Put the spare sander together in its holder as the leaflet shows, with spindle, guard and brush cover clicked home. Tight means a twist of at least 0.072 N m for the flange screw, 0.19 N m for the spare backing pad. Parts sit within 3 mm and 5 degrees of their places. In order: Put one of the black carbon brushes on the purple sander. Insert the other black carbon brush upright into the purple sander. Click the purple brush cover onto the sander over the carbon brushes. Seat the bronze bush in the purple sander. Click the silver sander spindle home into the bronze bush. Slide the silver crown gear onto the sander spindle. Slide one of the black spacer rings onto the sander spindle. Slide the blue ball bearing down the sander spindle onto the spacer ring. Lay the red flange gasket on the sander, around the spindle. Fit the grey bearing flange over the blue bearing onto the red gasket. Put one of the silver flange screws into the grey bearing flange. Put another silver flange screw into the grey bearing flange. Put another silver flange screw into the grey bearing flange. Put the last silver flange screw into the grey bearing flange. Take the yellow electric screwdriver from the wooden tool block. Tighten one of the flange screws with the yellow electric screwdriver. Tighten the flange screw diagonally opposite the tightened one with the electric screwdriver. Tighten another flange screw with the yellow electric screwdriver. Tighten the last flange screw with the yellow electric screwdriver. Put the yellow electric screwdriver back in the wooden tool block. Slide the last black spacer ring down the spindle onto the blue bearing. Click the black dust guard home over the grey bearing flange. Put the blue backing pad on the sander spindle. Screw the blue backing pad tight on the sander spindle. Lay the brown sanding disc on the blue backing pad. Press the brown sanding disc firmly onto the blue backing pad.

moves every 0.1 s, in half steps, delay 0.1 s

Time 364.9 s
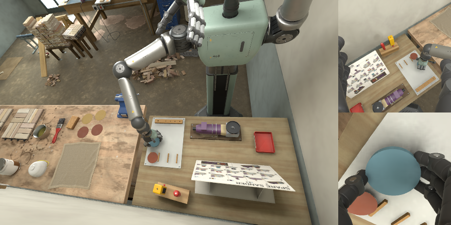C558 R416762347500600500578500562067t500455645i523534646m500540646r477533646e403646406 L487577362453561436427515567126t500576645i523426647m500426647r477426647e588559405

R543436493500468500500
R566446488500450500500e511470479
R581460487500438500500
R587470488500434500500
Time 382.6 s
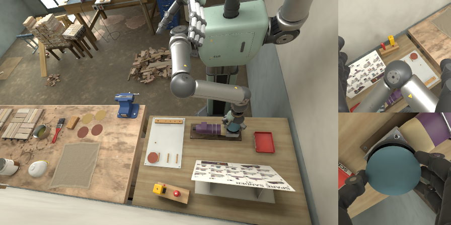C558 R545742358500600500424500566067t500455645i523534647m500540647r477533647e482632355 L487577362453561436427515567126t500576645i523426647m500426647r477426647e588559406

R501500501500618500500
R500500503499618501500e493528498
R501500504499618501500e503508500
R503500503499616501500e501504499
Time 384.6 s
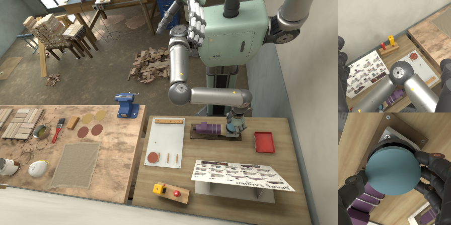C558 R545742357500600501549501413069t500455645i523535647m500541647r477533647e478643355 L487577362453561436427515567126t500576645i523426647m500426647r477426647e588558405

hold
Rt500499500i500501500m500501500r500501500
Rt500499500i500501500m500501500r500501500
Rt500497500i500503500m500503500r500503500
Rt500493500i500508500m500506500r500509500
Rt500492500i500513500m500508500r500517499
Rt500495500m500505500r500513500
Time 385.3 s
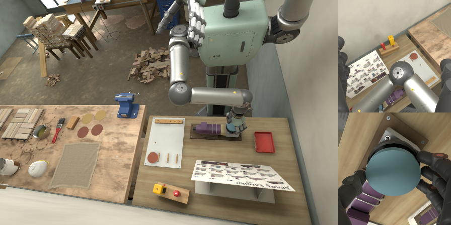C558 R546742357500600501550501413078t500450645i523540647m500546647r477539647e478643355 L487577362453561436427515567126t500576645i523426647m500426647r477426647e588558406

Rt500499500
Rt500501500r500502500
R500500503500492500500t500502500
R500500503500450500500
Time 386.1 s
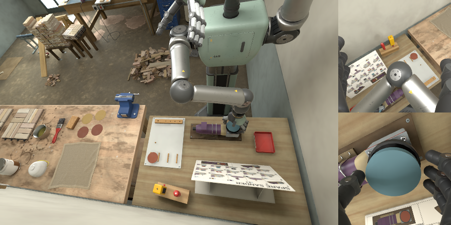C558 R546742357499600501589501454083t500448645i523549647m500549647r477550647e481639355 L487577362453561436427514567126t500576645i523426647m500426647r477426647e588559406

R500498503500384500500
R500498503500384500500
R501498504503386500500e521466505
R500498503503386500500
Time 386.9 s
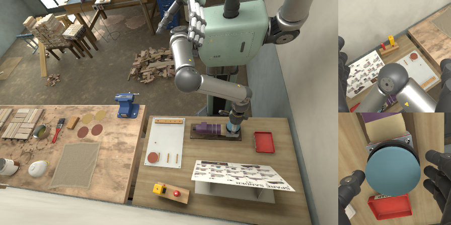C558 R545743358498600500518501598083t500448645i523549647m500549647r477550647e488624357 L487577362453561436427515567126t500576645i523426647m500426647r477426647e588559406

R499498501501386499500e521468511
R499498501500384500500
R499498501500386500500
R499498501503386500500e507488505
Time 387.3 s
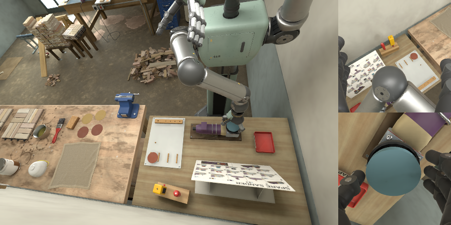C558 R545742358499600499437500577083t500448645i523549647m500549647r477550647e493617359 L487577362453561436427515567126t500576645i523426647m500426647r477426647e588559406

R500498500503382500500e501496501
R500500500501384499500e497500500
R499500499500386500500e501496501
R499498499500384500500e500498500
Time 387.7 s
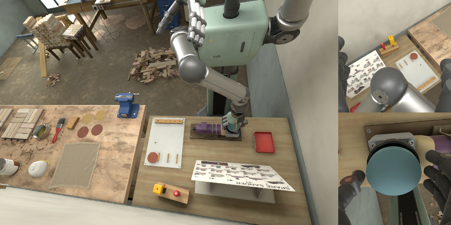C558 R545743357500600500400500500083t500448645i523549647m500549647r477550647e494615360 L487577362453561436427514567126t500576645i523426647m500426647r477426647e588559406

R501498501501384499500e492506497
R501498501501384499500e496502498
R503498500500384500500e499502499
R503498500500384500500
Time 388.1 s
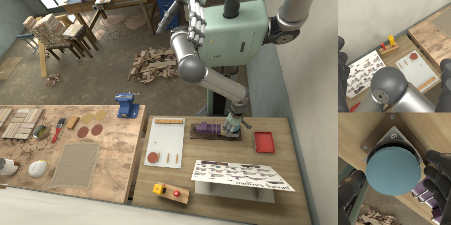C558 R545742357500600501435501424083t500448645i523549647m500549647r477550647e493615360 L487577362453561436427515567126t500576645i523426647m500426647r477426647e588559406

R501500501503392500500
R501498501500430500500
R501498501500476500500
R499498501500496500500
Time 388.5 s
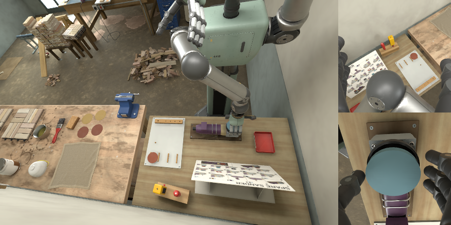C558 R545742357500600501493501400083t500448645i523549647m500549647r477550647e497612361 L487577362453561436427514567126t500576645i523426647m500426647r477426647e588559406

hold
hold
hold
hold
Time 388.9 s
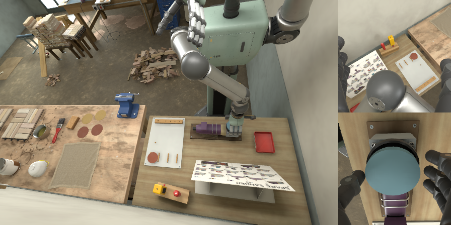C558 R545742357500600501493501400083t500448645i523549647m500549647r477550647e497612361 L487577362453561436427515567126t500576645i523426647m500426647r477426647e588559406

Rt500504500i500497500m500497500r500496500
Rt500505500i500495500m500496500r500495500
Rt500505500m500496500r500495500
Ri500495500m500495500r500495500
Rt500503500i500495500m500495500r500495500
Rt500498500i500495500m500495500r500495500
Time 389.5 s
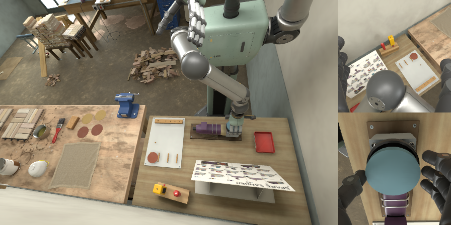C558 R545742357500600501493501400075t500452645i523545647m500545647r477545646e497612361 L487577362453561436427515567126t500576645i523426647m500426647r477426647e588559406

Ri500495500m500495500r500495500
Ri500495500m500495500r500495500
Ri500495500m500500499r500495500
Rt500499500i500495500m500501500r500495500
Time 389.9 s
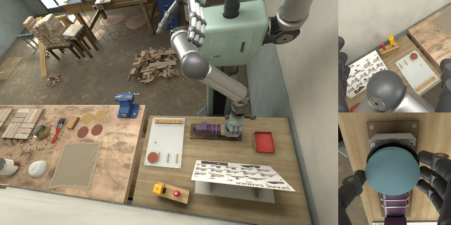C558 R545742357500600501493501400072t500451645i523538647m500540647r477539646e497612361 L487577362453561436427515567126t500576645i523426647m500426647r477426647e588559406

Ri500495500m500501500r500495500
Ri500495500r500495500
Ri500495500r500495500
Rt500502500i500499500r500499500
Rt500509500i500497500m500497500r500497500
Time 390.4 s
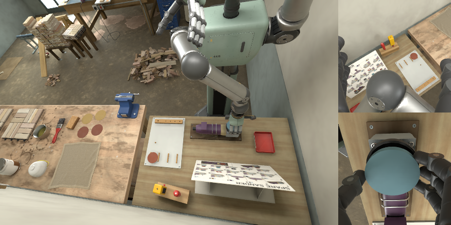C558 R545742356500600501493501400073t500451645i523533647m500541647r477533647e497612361 L487577362453561436427515567126t500576645i523426647m500426647r477426647e588559406

Rt500515499i500494499m500493499r500494499
Rt500519498i500491498m500491499r500492498
Rr500491498
R500500503500526500500t500518498i500489498m500490499r500489498e479520489
R500500503500572500500e460542480
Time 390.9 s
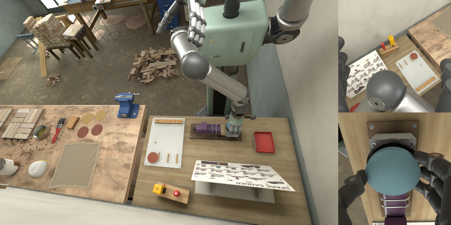C558 R545742357500600501493501400068t500455645i523533647m500540647r477533646e497612361 L487577362453561436427515567126t500576645i523426647m500426647r477426647e588559406

R498500504499604499500
R498500504499614499500
R500500506499618501500
R500500506499618501500
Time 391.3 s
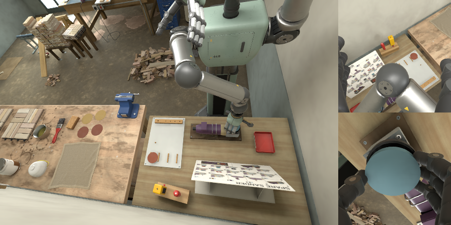C558 R545742357501600500433501426067t500455645i523533647m500540647r477533646e489620358 L487577362453561436427515567126t500576645i523426647m500426647r477426647e588559406

R501500504500616500500
R501500504500614500500
R503500506499616501500
R503500506499618501500e490530495
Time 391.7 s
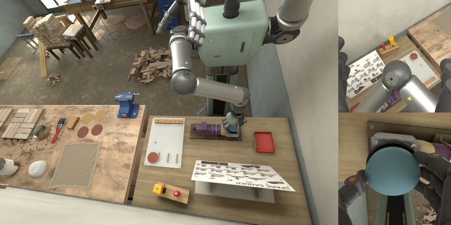C558 R545742357500600500400500505067t500455645i523533647m500540647r477533646e483628356 L487577362453561436427515567126t500576645i523426647m500426647r477426647e588559406

R503500506499614501500
R504500504499614501500
R503500503499616501500e499520499
R503500503499618501500
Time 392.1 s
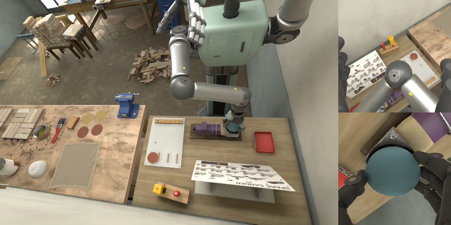C558 R545742358500600500440500580067t500455645i523533647m500540647r477533646e481635355 L487577362453561436427515567126t500576645i523426647m500426647r477426647e588559406

R503500503499618501500
R503500503499616499500e489528500
R501500501499616499500e496512501
R503500500499616501500e504498499
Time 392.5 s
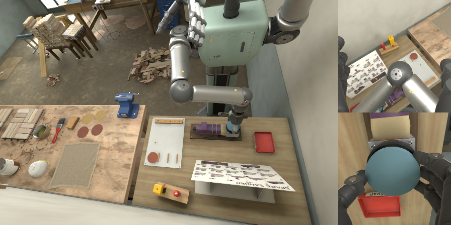C558 R545742358499600500523500597067t500455645i523533647m500540647r477533646e480640355 L487577362453561436427515567126t500576645i523426647m500426647r477426647e588559406

R503500500499618501500e508498500
R501500501499616501500e503500500
R500500500500616500500e501498501
R500500500500616500500e494508500
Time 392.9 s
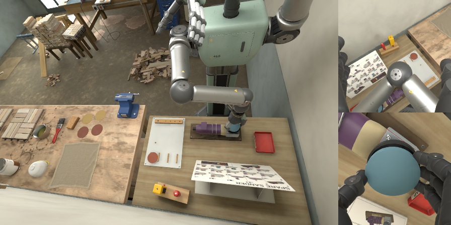C558 R546742357499600500584501554067t500455645i523533647m500539647r477533646e480640355 L487577362453561436427515567126t500576645i523426647m500426647r477426647e588559406

R500500500499616501500e499500499
R499500501499616501500e497502500 Le497502497
R499500501499616501500e496502498
R499500501500618500500e496502501 Le497500497
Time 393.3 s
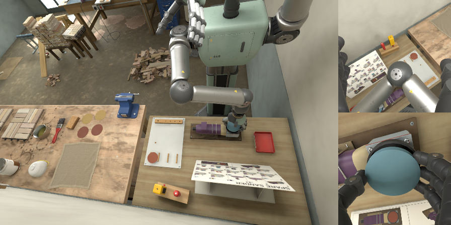C558 R546743357499600501596501471067t500455645i523533647m500539646r477533646e480640355 L487577362453561436427515567126t500576645i523426647m500426647r477426647e588559406

R497500503500590500500
R498500504500544500500
hold
hold
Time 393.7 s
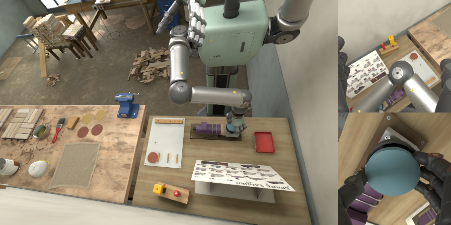C558 R545743357500600501551500414067t500455645i523533647m500539646r477533646e479641355 L487577362453561436427515567126t500576645i523426647m500426647r477426647e588559406

Rt500513499i500492499m500493500r500492499
Rt500504500i500497500m500498500r500497500
Rt500499500i500501500m500501500r500501500
hold
Rt500499500i500501500m500501500r500501500
Rt500499500
Rt500497500i500503500m500503500r500502500
Rt500493500i500509500m500507500r500509500
Rt500492500i500517499m500509500r500517499
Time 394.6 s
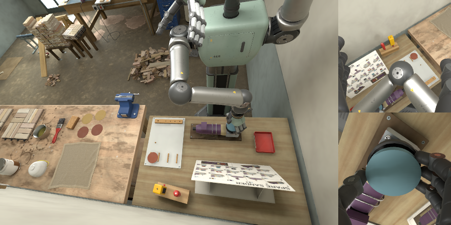C558 R545743357500600501550501414072t500452645i523535647m500542647r477535647e479642355 L487577362453561436427515567126t500576645i523426647m500426647r477426647e588559406

Rt500495500i500513500m500506500r500515500
Rt500498500r500508500
Rt500501500i500502500
R501498501500492500500t500502500r500499500
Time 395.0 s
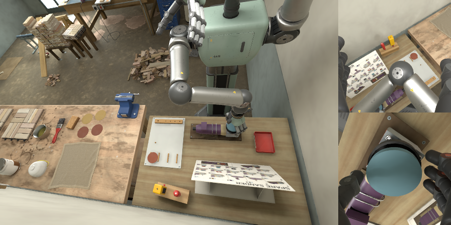C558 R545743357500600501550501414086t500446645i523549647m500550647r477550646e479642355 L487577362453561436427515567126t500576645i523426647m500426647r477426647e588559406

R500498503500454500500t500502500
R500498503501412501500e517472501
R501498504501392501500
R503498503500390500500
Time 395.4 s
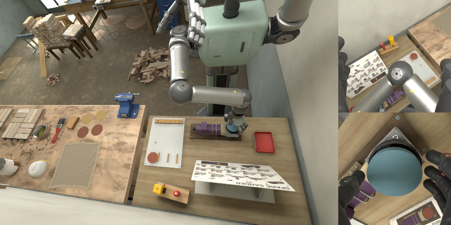C558 R545743357500600501570501428084t500448645i523550647m500550647r477550646e480639355 L487577362453561436427515567126t500576645i523426647m500426647r477426647e588559406

R501498504500390500500e513468502
R500498503500388500500
R501498504503388500500e521468505
R500500506503388500500
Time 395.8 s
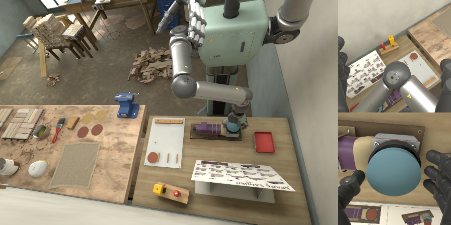C558 R546743357499600500600501503084t500448645i523550647m500550647r477550646e484632355 L487577362453561436427515567126t500576645i523426647m500426647r477426647e588559406

R500498503500390500500
R500498503501386499500e517468506
R497498503503388500500
R497498503500388500500e524462511
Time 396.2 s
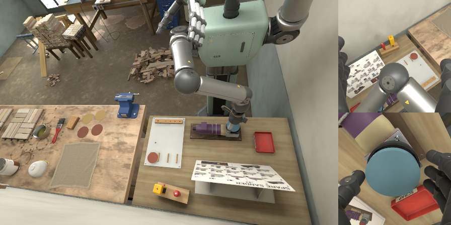C558 R545743358498600500564501577084t500448645i523550647m500550647r477550646e488625356 L487577362453561436427515567126t500576645i523426647m500426647r477426647e587559406

R499498501500388500500
R499498501501396499500e512480508
R500498503501436499500
R499500501500478500500
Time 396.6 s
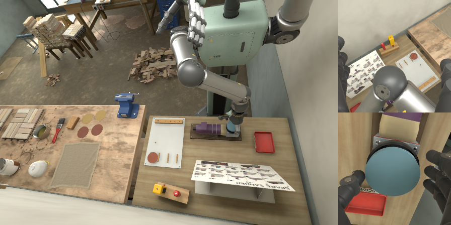C558 R545743358499600499485500599084t500448645i523550647m500550647r477550646e492618359 L487577362453561436427515567126t500576645i523426647m500426647r477426647e587559406

hold
hold
Rt500502500i500498500m500498500r500498500
Rt500505500i500495500m500495500r500495500
Rr500495500
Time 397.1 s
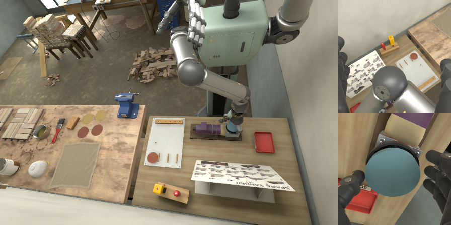C558 R545743358499600500467500594083t500449645i523549647m500549647r477549646e492618359 L487577362453561436427515567126t500576645i523426647m500426647r477426647e587559406

Ri500495500m500495500r500495500
R500498503t500498500i500495500m500495500r500495500
Ri500495500m500495500r500495500
Ri500495500m500495500r500495500
Ri500495500m500495500r500495500
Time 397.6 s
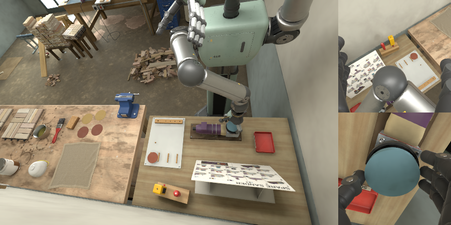C558 R545743358499600500467500594075t500450645i523543647m500542647r477542646e492618359 L487577362453561436427515567126t500576645i523426647m500426647r477426647e587559406

Ri500495500m500495500r500495500
Ri500495500m500500499r500495500
Ri500495500m500501500r500495500
Ri500495500r500495500
Ri500495500r500495500
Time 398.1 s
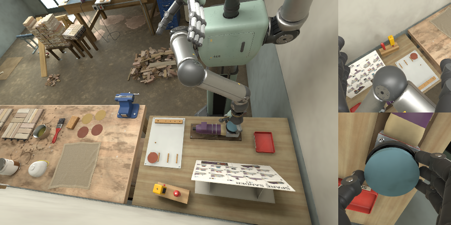C558 R545743358499600500467500594074t500449645i523535647m500541646r477535647e492618359 L487577362453561436427515567126t500576645i523426647m500426647r477426647e587559406

Ri500495500r500500501
R501498501t500503500i500499500r500499500
Rt500509500i500497499m500497500r500497499
Rt500516500i500494499m500493500r500493499
Rt500520499i500491498m500491499r500491498
R501498501500506500500t500518499m500491499r500490498
R503498500500534500500t500518498i500489498m500490499r500489498
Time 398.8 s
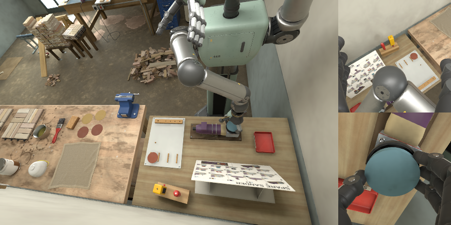C558 R545743358499600500467500594070t500453645i523533647m500540647r477534647e492618359 L487577362453561436427515567126t500576645i523426647m500426647r477426647e587559406

R503498500499562499500
R504498499499574499500
R504498499499578499500
R504498499500572500500
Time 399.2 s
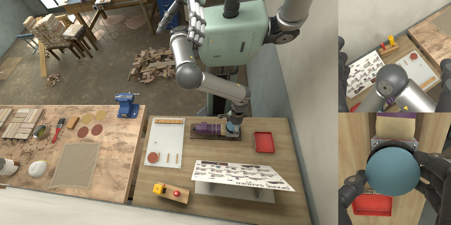C558 R545743358499600500505500600069t500454645i523533647m500540647r477534647e489622357 L487577362453561436427515567126t500576645i523426647m500426647r477426647e587559406

R501498499500564500500
R501498499500560500500
R501498499499560501500e492514497
R501498499497562500500
